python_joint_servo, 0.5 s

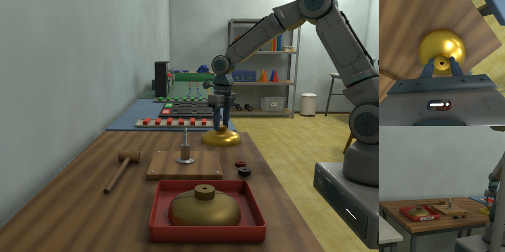R joints 56 28 24 102 -14 52 -161, 455 -313 58, 1 -1 -100, -71 -70 0, 40. Torso joints 396. Camera 573 872 338, 0 -97 -23, -100 0 0
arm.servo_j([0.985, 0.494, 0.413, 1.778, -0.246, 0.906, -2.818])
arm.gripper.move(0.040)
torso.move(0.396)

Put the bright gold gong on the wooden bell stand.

arm.servo_j([1.017, 0.437, 0.452, 1.721, -0.219, 1.022, -2.916])
arm.gripper.move(0.030)
